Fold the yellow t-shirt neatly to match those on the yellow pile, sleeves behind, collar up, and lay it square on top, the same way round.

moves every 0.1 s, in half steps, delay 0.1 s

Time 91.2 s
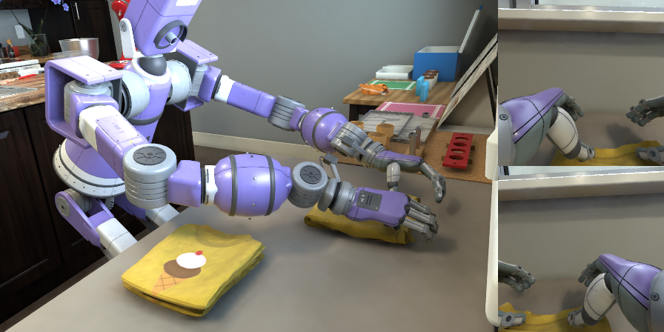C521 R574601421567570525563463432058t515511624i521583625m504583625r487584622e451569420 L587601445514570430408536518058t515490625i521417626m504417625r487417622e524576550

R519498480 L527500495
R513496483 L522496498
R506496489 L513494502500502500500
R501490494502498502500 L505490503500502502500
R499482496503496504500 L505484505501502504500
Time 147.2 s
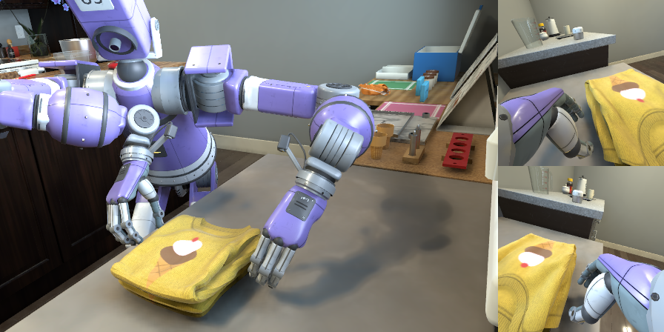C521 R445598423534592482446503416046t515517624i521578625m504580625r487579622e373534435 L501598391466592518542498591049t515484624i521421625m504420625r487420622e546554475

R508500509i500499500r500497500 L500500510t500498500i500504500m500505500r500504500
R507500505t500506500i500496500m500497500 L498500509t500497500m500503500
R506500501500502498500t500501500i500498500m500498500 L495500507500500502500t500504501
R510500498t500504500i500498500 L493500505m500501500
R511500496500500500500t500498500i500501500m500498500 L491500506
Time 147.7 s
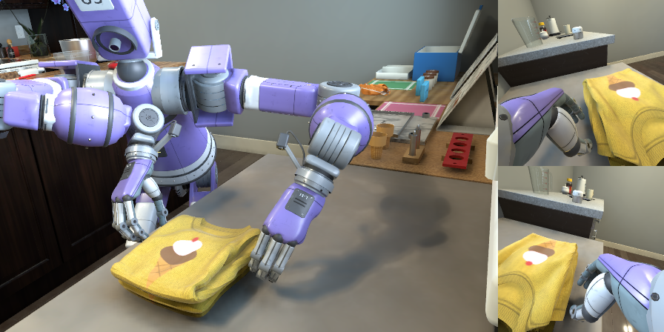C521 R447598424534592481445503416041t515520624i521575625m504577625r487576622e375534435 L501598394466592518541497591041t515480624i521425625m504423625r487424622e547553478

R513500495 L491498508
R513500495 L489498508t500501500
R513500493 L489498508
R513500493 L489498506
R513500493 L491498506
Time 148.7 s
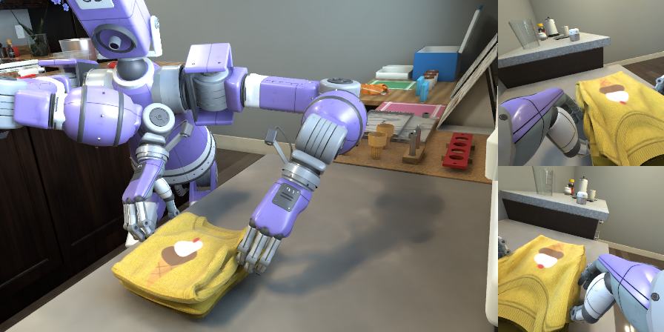C521 R453598421534592481445503416042t515519624i521575625m504575625r487576622e381534435 L496597397466592518541497591042t515482624i521425625m504425625r487424622e548552480

R509498496t500499500 L493498503
R509498496 L493496503
R507498495 L493498503
R505498495i500500501 L493500503
R506500497t502499501
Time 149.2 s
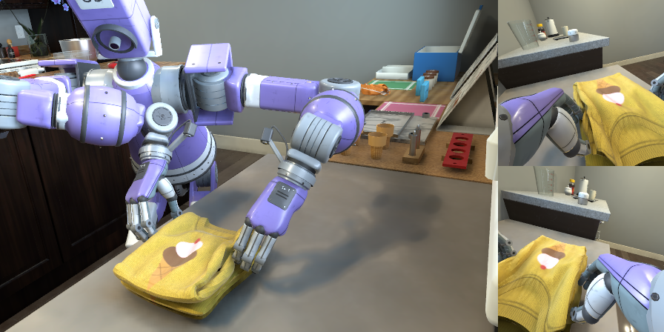C521 R455597420534592481445503416042t514518624i520575625m504575625r487576622e382534435 L494596398465592518540497591042t515481624i521425625m503425625r487424622e548552480

Ri501500501
Rt503500501 Lm501500501
Ri501501500
Lm501499501
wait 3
Rt502500499
Ri500501499
Lm499499501
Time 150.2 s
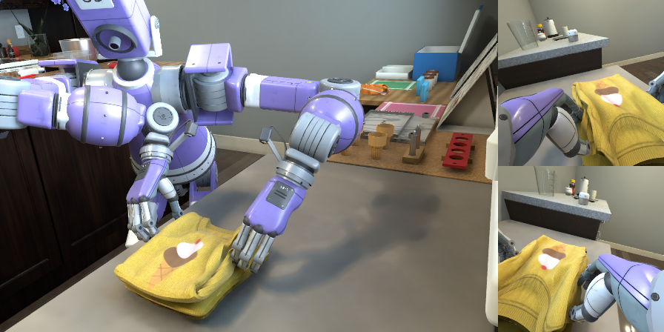C521 R455597420534592481445503416042t516518625i521575626m504575625r487576622e383534435 L494596398465592518541497591042t515481624i521425625m505425625r487424622e548552480

R498500500 L502502500
R496500501 L504502499
R493500503 L507502497
R491498506t499500500 L509502496
R489498506r500499500 L509500494
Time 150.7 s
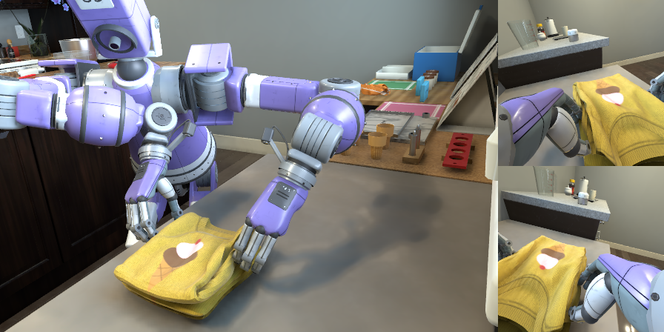C521 R454597420534592481445503416042t517518624i521576625m504575625r487576622e382534435 L495596397465592518541497591042t515482624i521425625m504424626r487424622e548552480

R489498506t499504500i500498500m500499500r500495500 L511498494m500500499
R487498507t500508499i500496500m500498499 L513498491
R487496507 L515496491
R483496507t499497500i500501500m500501500r500504500 L517496491
R482496510t499494501i500503501 L518496488
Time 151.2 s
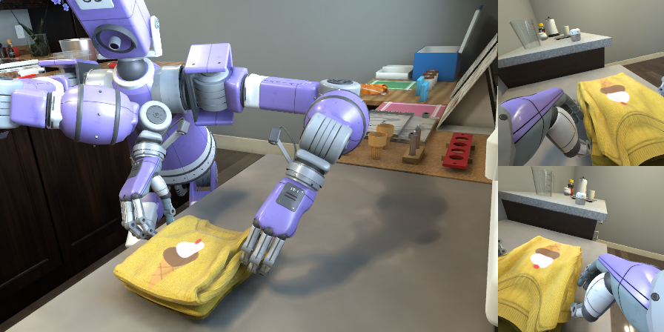C521 R451596422534592481445503416033t516525623i521572625m504574624r487571622e379534435 L498596396465592519541497591042t515482624i521425625m504424625r487424622e548552479

R480494510 L518494488
R479492508 L518490486
R483490505e486488503 L516488489
R488486502e486484503 L513488491
R490482500e491486504 L509484492
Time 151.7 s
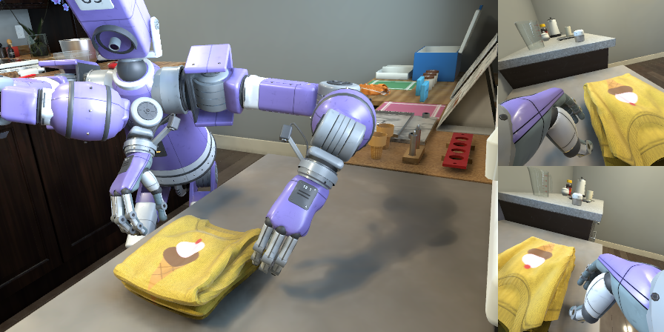C521 R446594424534592481445503416042t515519624i521576626m504575625r487576622e375532435 L503594393465592519541497591042t515482624i521425625m504424625r487424622e547553477

R491478498e486484503 L506478491
R491478498 L503478493
R495474495 L503476493
R495476495 L501476494
R497478494 L499480496
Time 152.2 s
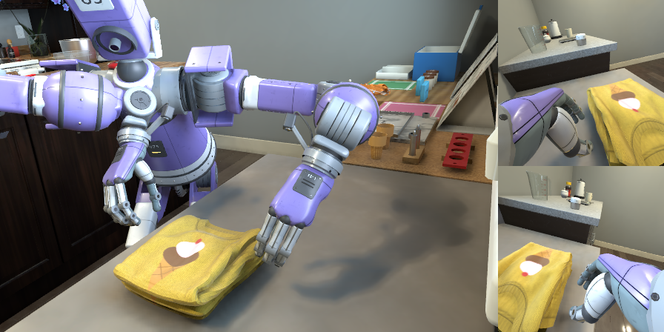C521 R444588424534592481445503416042t515519624i521576626m504575625r487576622e371529436 L504588391465592518541497591042t515482624i521425625m504424625r487424622e546552475

R497486496 L500488498
hold
R500500500
hold
R500500500t500498500i500501499m500502500r500501500 Lt500502500i500498500m500499500r500498500
R496494499500498500500 L502494498e500492498
R493490495500496502500i500501500 L503490495500500498500t500503500i500497500m500498500r500498500
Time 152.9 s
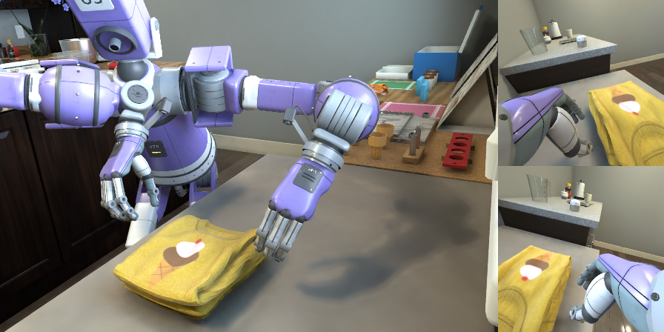C521 R444586423534592481445503416042t515518624i521576626m504576625r487576622e370527437 L504586390465592518541497591043t515482624i521425625m504424625r487424622e546552474

R491486494500496502500t500497500i500503500m500502500r500503500 L503486495498502498500t500503500i500497500m500497500r500498500
R491482494501496504500 L505484495m500498500
R489480494499494504500t500495500i500505500m500504500r500505500 L507480493498502498500t500504500i500496500m500496500r500496500
R486478492499494504500t500498500i500502500m500502500r500502500 L507478493t500502500i500498500m500498500r500498500
R486478491501494504500t500495500i500505500m500505500r500505500 L507476493497504496500t500505500i500495500m500495500r500494500
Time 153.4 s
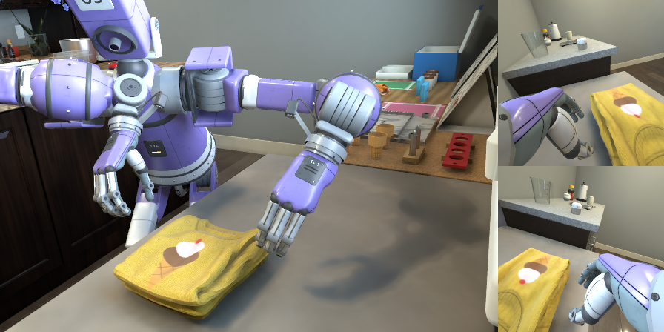C521 R441582422532593483449502414050t515515624i521579625m504579625r487580622e367525438 L505582389467593518542498591050t515486624i521421625m504421625r487421622e545550473

R486476491501494504500t500498500i500501500m500502500r500501500 L508476490t500502500i500499500m500499500r500498500
R486476491499492504500t500493500i500506500m500507500r500507500e476480511 L508476490498504498500t500507500i500494500m500494500r500493500
R484474491499492504500t500498500i500501500m500501500r500501500 L508474490498502498500t500501500i500499500m500499500r500499500
R482474491499492504500t500494500i500506500m500506500r500506500 L506474491497502496500t500506500i500494500m500493500r500494500
R484472489499492504500t500499500i500502500m500501500r501501500 L508474490497504496500t500501500i500499500m500499500r500499500
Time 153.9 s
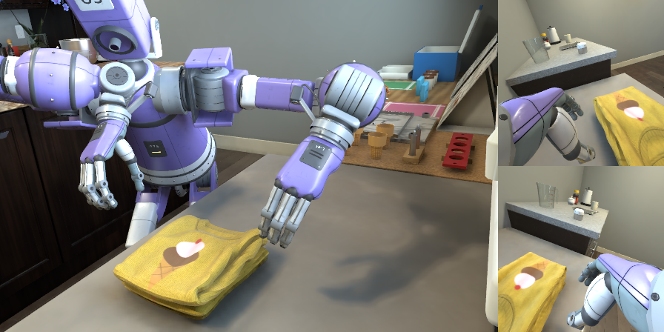C521 R437576419530594484454500411062t515508624i521585625m504586625r487586622e361520440 L507576386469594517544499590062t515492624i521415625m504415625r487414622e544549470

R484474489501492506500t500493500i500507500m500507500r501507500 L508474490497504496500t500507500i500493500m500493500r500494500
R484474489501492506500t500498500i500502500m500501500r500502500 L510472490498502498500t500502500i500499500m500499500r500499500
R484472491499492506500t500493500i500506500m500507500r500507500 L508472490498502498500t500507500i500493500m500494500r500494500
R484474491499492504500t500498500i500502500m500502500r500502499 L506474491497504496500t500502500i500498500m500498500r500498499
R484476491501492504500t501493500i500507500m500507500r500507499 L509474492497504496500t500507500i500493500m500493500r500493499
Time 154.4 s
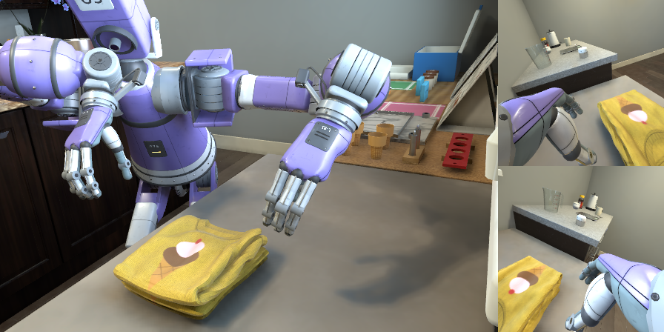C521 R433569417526596486461497408072t514503624i521591625m504590625r487591622e355517443 L509569384471595515547500588072t515497624i521410625m504410625r487409622e542547466

R484476491501494504500t501498500i500502500m500502500r500502500 L507476493498504498500t500502500i500498500m500498500r500498500
R486476491499494504500t500493500i500507500m500507500r500507500 L509476492498502498500t500507500i500493500m500493500r500493500
R486476491499494504500t500498500i500502500m500502500r500502500e482484514 L507478493498502498500t500502500i500498500m501498500r500498500
R486480492501494504500t500493499i500506500m500507500r500507500 L506480491498502498500t500507500i499496501m501493500r500493500
R489482494501494504500t500498500i500502500m500503500r500503500 L507482493497502496500t500502500m500497500r500497500
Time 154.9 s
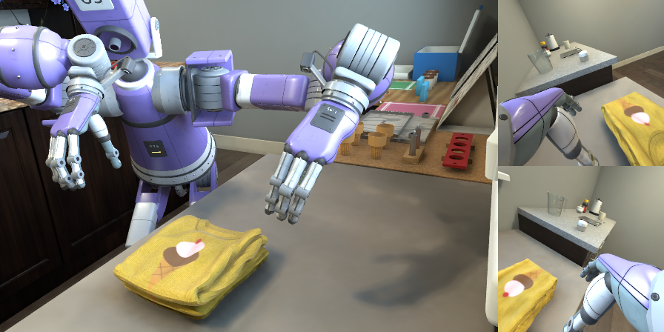C521 R428562414523596488467496406089t515495625i521599625m504598625r488599622e350515446 L512562382474595514549501587089t515505624i521401625m504402625r487402622e540545463

R491484494499494504500t500493499i500506499m500508500r500507500 L505486495t501507499i500493499m500492500r500492500
R491486494m500505500 L503486495500502498500
R495492497
L502498498t500501500
hold
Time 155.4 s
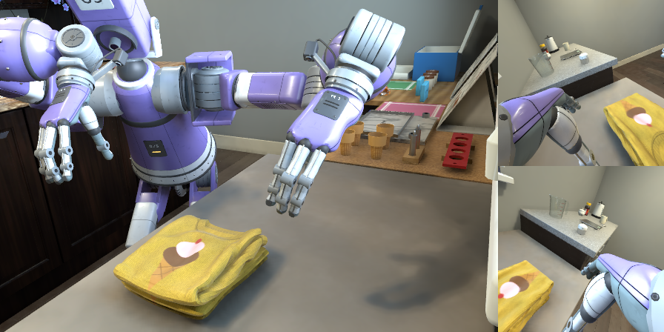C521 R426559413521597488471495405096t515488623i522605624m504606625r487606622e347514448 L513558380476596513551501586096t516512623i521395624m504394626r487393622e538543460

hold
hold
hold
R500500500
hold
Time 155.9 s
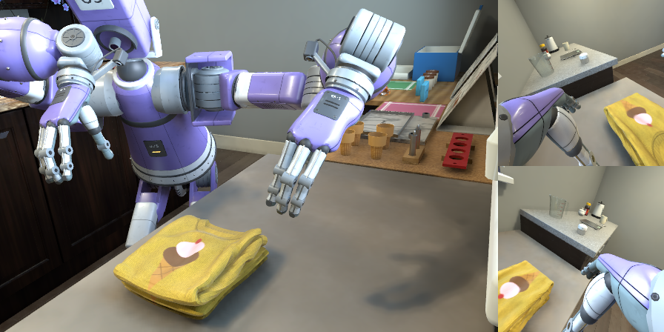C521 R426558413521597488471495405096t515488623i522605624m504606625r487607622e348513448 L513558380476596513551501586096t515512623i521394624m504394625r487393622e538543460

hold
hold
hold
hold
hold
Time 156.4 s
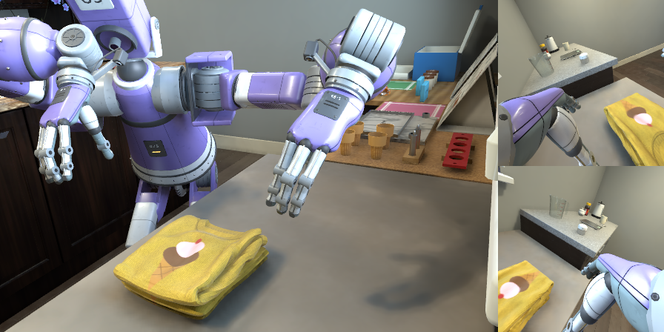C521 R426558413521597488471495405096t515488623i522605624m504606625r487607622e348513448 L513558380476596513551501586096t515512623i521394624m504394625r487393622e538543460

done
